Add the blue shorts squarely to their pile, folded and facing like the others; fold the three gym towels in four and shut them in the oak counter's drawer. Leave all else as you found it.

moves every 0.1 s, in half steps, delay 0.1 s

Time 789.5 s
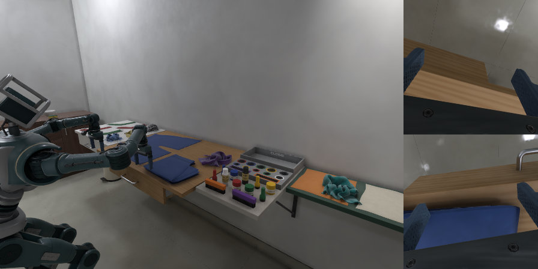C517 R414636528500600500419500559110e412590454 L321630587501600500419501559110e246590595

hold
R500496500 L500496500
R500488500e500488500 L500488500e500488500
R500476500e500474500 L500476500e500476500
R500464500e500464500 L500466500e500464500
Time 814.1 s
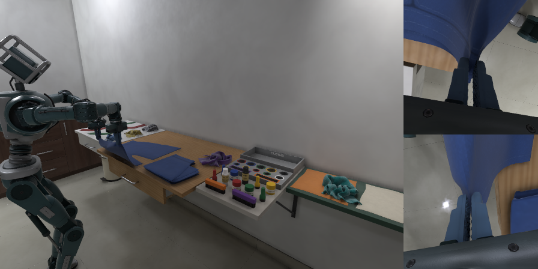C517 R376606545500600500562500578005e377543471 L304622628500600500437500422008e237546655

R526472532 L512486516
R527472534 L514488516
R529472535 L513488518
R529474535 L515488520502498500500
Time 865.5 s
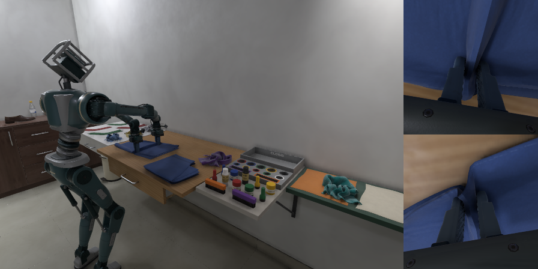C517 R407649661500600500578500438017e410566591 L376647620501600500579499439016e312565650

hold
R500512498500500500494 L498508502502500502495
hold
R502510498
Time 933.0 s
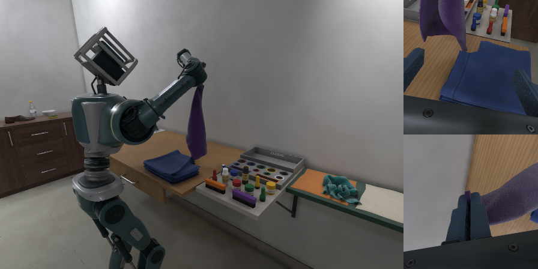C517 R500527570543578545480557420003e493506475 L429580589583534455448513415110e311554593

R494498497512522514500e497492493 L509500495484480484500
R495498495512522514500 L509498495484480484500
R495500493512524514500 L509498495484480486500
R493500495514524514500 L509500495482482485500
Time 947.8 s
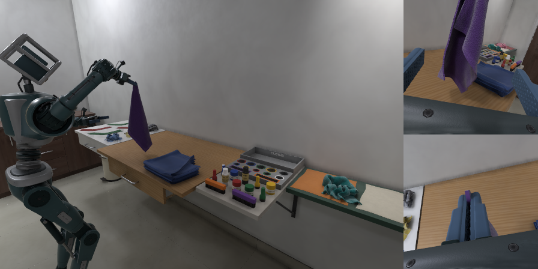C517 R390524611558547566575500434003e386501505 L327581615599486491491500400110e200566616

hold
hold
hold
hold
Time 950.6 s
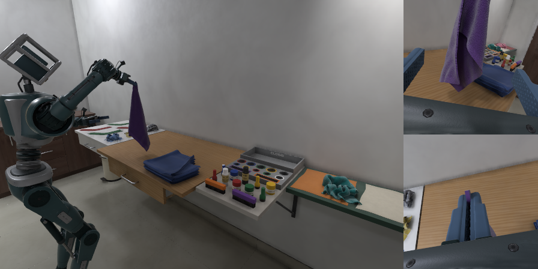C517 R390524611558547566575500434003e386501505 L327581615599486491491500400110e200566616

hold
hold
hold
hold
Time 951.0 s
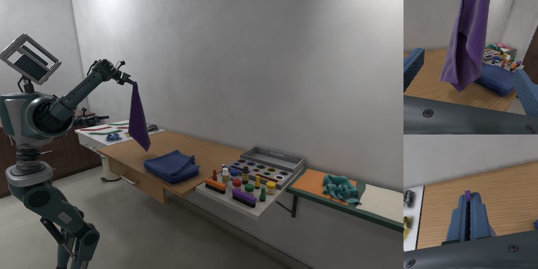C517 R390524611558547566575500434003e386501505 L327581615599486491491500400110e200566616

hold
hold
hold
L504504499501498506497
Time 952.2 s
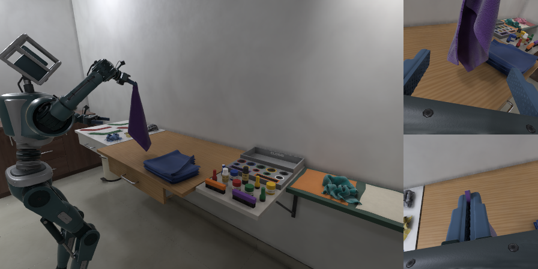C517 R390524611558547566575500434003e386501505 L330585613599511500500499400094e200579611

L510510497499492518497e519520505
L511512496501492518500e523512511
L511514496501492518497e526508514
L513512496499492518500e528512514
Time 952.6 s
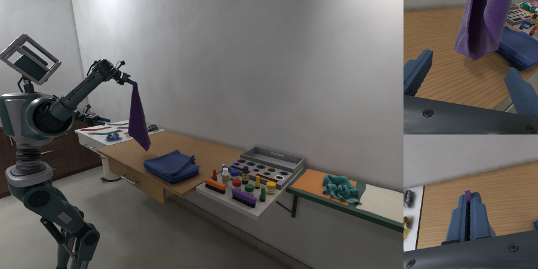C517 R390524611558547566575500434003e386501505 L332587613597524506507499400088e204584612

L513512496499492518496e535522511
L513512496501492510500
L515512496502490502497
L517512496500488500500
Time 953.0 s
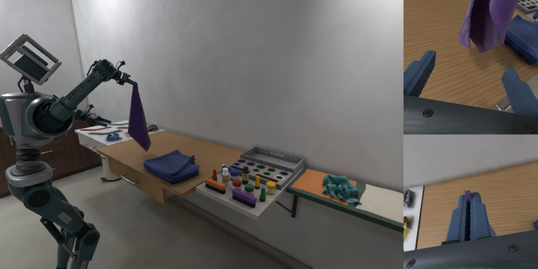C517 R390524611558547566575500434003e386501505 L335590612593534513513500401081e210588614

L519512497500488500497
L520512499500488498500
L522512501500488498496
L524512502500488498500
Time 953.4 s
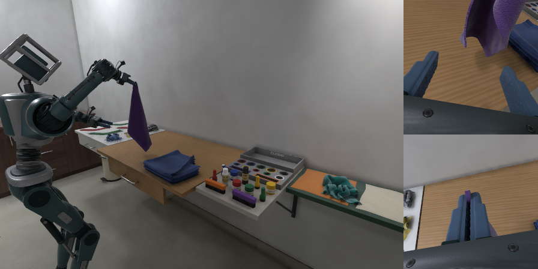C517 R390524611558547566575500434003e386501505 L339593612592533521522500403074e217598610

L526512500502488498497
L526514502500488500500
L526516502500488500496
L528516502502488498500
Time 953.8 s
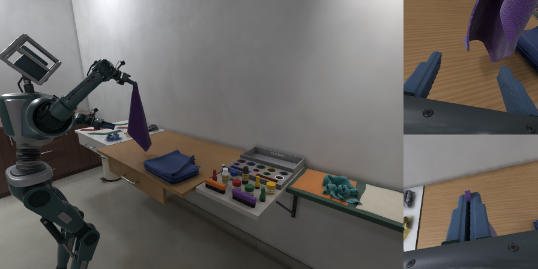C517 R390524611558547566575500434003e386501505 L344595612590532528530500405071e226606606

L530518502500488498496
L530516502500488498500
L530516502500488500497
L532518503500488500500
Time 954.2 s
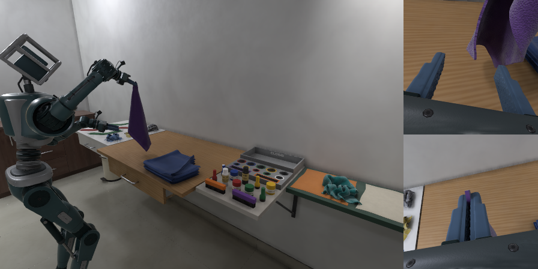C517 R390524611558547566575500434003e386501505 L351599613587531538540500408060e234613601

L532518503500488498500e539526467
L520510501e524518475
hold
hold
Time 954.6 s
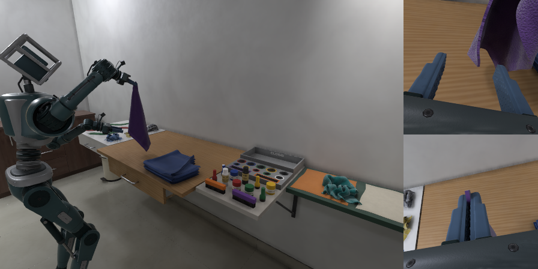C517 R390524611558547566575500434003e386501505 L357602613585531543546500411060e242618595

hold
hold
hold
hold
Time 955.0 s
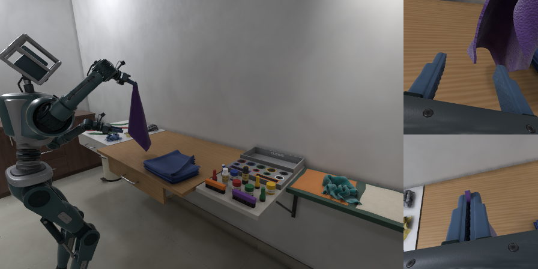C517 R390524611558547566575500434003e386501505 L357602613585531543545500411060e242618595

hold
hold
hold
hold
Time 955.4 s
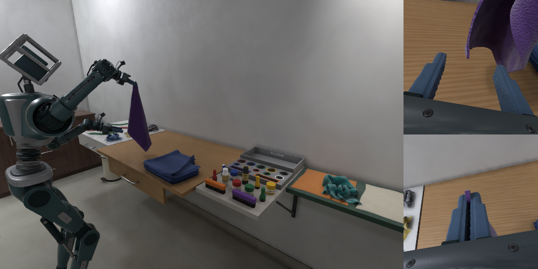C517 R390524611558547566575500434003e386501505 L356602613585531543545500411060e242618595

hold
L521508507500500500496
L540518516500500500492
L548520517
L544518515500498500496
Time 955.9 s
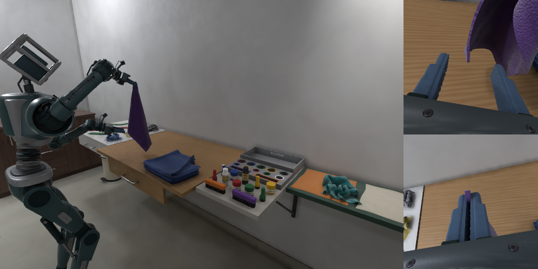C517 R390524611558547566575500434003e386501505 L361604615585531543546500411052e245618596

L540518514
L536516513502500500496
L531514511
L525510508500500500496
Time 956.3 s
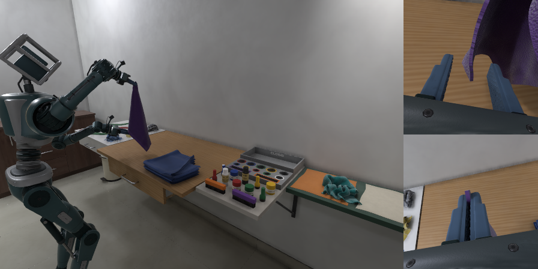C517 R390524611558547566575500434003e386501505 L370608618584531544546500411044e253618595

L518506505
L510504503
hold
hold
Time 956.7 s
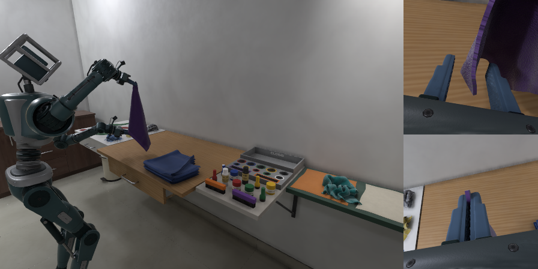C517 R390524611558547566575500434003e386501505 L374609619584531544546500411040e256617595

L500500500500500500490
hold
hold
hold
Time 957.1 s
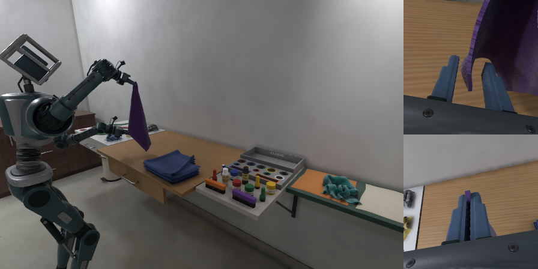C517 R390524611558547566575500434003e386501505 L374610619584531544546500411030e256617595

L500500500500500500490
hold
hold
hold
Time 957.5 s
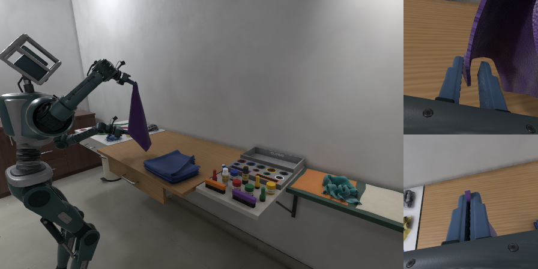C517 R390524611558547566575500434003e386501505 L374610619584531544546500411020e256617595

L500500500500500500490
hold
hold
hold
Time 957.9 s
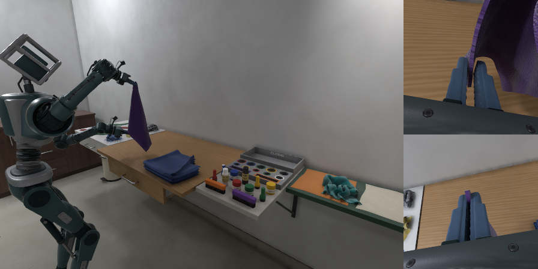C517 R390524611558547566575500434003e386501505 L374610619584531544546500411010e256617595

L500500500500500500495
L500500500500500500495
hold
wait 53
R507500491499492496500 L492490503505502505500
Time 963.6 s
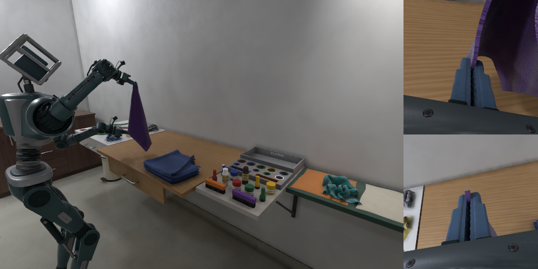C517 R390524611558547566575500434003e386501505 L374610619584531544546500411003e256617595

R515502482497486493500 L485480508511504508500e491490519
R517502478495484493500 L483476508513504508500
R515504480493482493500 L483476508513504510500
R513504480493482493500 L482476510515506510500
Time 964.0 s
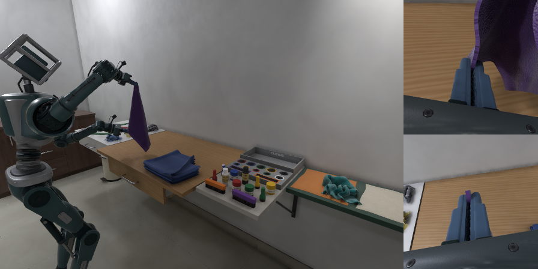C517 R392524608555546570580496440003e390503500 L372606620584532544544508411003e255616599

R515506480495482493500 L482478510513506510500
R515506482495482493500 L483478508513504508500e485474534
R515506482495482493500 L483478508513504508500e484466542
R513508482495482491500 L482480510513506510500
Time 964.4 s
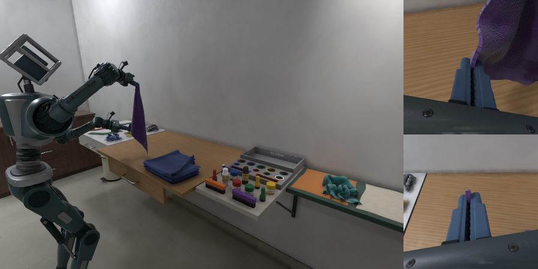C517 R395526603547547575587489452003e394506492 L368601622583533544540520410003e252611605

R513508482495482491500 L482480510513506510500
R513508482495482493500 L482478510513506510500
R513508484495484493500 L482480510513504510500e485466532
R510510485495484493500 L482480510513504508500e485462534
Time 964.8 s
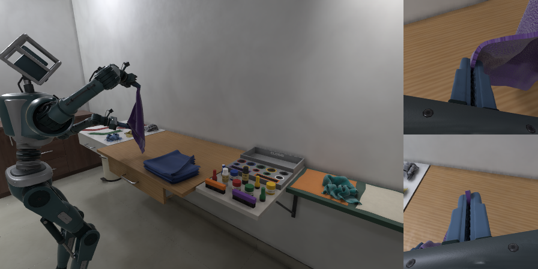C517 R398527600540547579592483464003e398510485 L364597624583535544534531411003e249605612

R508510485493482493500e508510473 L482480510513504508500e483464530
R508510485493482493500 L484480510513506510500e486464528
R508510487495482493500 L484480510513506510500e486462526
R508512489495482493500 L484482512513506510500e484462524
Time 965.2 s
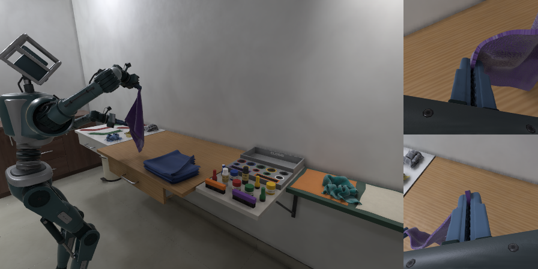C517 R400529596532549581594476477003e400512480 L360592626582536545529542414003e246597619

R506512489495482491500 L484482512513504508500e485462522
R503512490495484491500 L482484510513504508500e485462522
R501512492495484493500 L482484510513506510500e485464520
R501512494495482493500 L484484512513506510500e483464518
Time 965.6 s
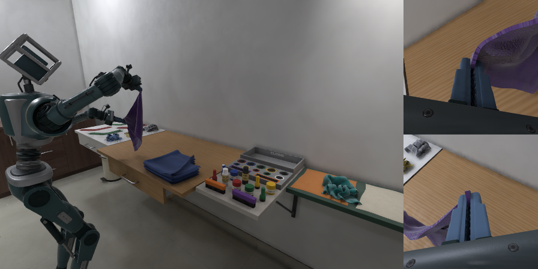C517 R401532594525550583595470490003e401516476 L357589628581536545523552418003e242588624

R501512494495482493500 L484482512513504508500e484464516
R499512494495484493500 L484482512513504508500e482466513
R499512496497484492500 L486484512513506506500e482470510
R498512498499484492500 L486484510513506506500e482468510
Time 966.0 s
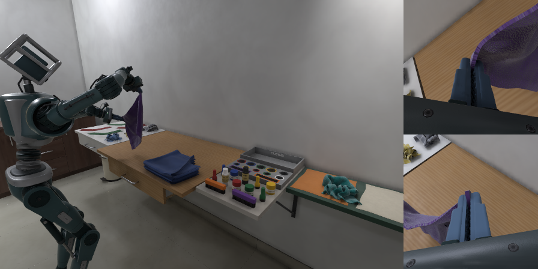C517 R401535593517552584594466503003e403519473 L353585630581537546516561422003e239581627

R498516498499484494500 L484486510513506506500e480466509
R497516495499486494500 L486484510513506506500e478466509
R497516495499486494500 L486484512513506506500e477470507
R496518497499484494500 L484484512516506504500e479472503
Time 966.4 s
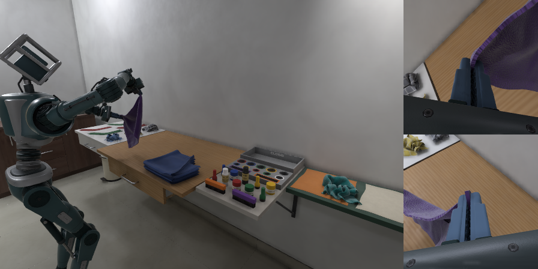C517 R401538592511552585591461512003e404522472 L351582632581536546511568428003e235574629

R498520498499484494500 L484484512514506504500e477472503
R499520496499484494500 L486484510513506506500e479472503
R499520496499484494500 L486486510513506506500e482472501
R498520498499486494500 L486486510513506506500e480472501
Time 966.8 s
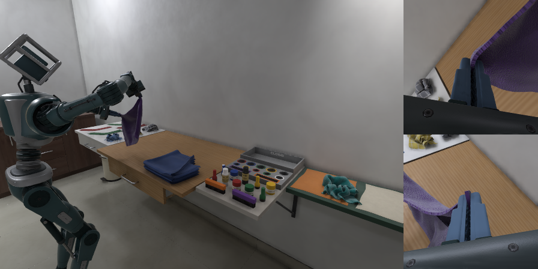C517 R400542591502552585587457524003e405525471 L347578635582534546504577436003e230568630

R496522497499486494500 L486486512513506506500e480468501
R496522497499484492500 L486486512513506506500e478462501
R498524498499484492500 L486486512513506506500e482456499
R498524498499484494500 L486486512513506506500e478454499
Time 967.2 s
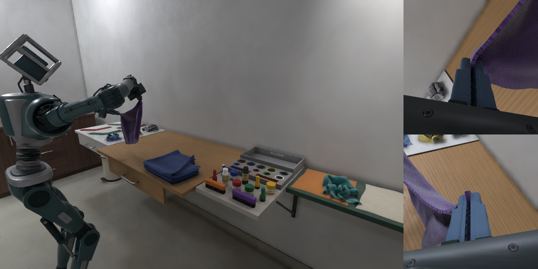C517 R400547591496553585581453534003e406529470 L344575637582533546498583444003e226561630

R497526495499486494500 L486486512514506504500e480452497
R497526495497486493500e502508498 L486486512514506504500e481456495
R496526497497484493500e504512503 L484488510513506506500e483458493
R498526500499484494500 L486488510513506506500e487458492
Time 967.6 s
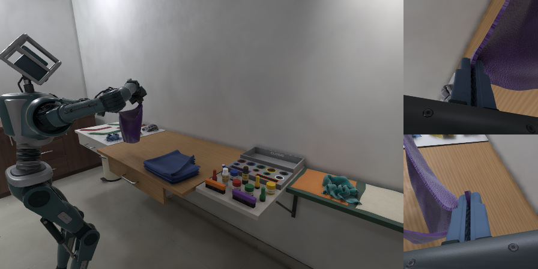C517 R399552590489554584575449543003e407532470 L341572640583531546492588453003e221551630

R498528498499484492500 L488488512513506506500e487462492
R498528498499486492500 L486488512513506506500e487462490
R496528497499486494500 L484488512513506506500e483462489
R496530497499484494500 L486490512513506506500e490464488
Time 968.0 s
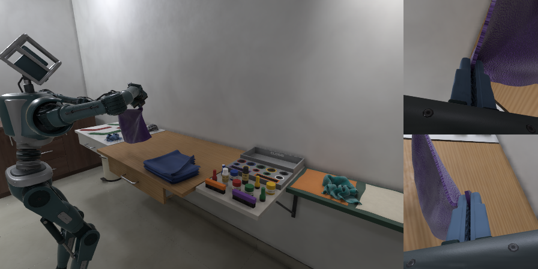C517 R399558590482555582567446551003e408535470 L338570642584531545486592463003e218542628

R498530498497484493500 L488490512513506506500e490466488
R500530498497486493500 L488490512514506504500e490468488
R498528498499486494500 L488490512514504504500e489472490
R498520498 Le495484495
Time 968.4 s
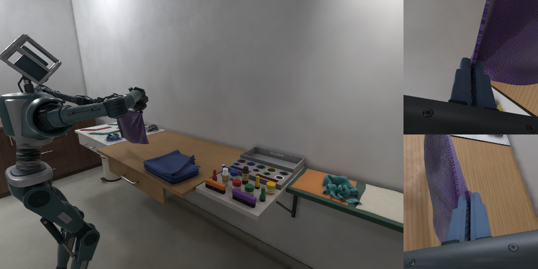C517 R398564589476557578558444559003e409539472 L336567645585529544481595473003e215535625

L497498504504500503500
R502498500500500498500 L498500502
hold
hold
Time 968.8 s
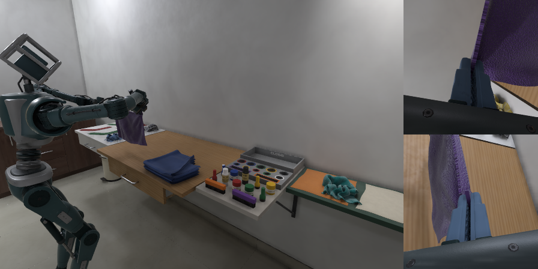C517 R398567589473557578555443561003e409540472 L335567645585529544479595477003e215533625

hold
hold
hold
hold
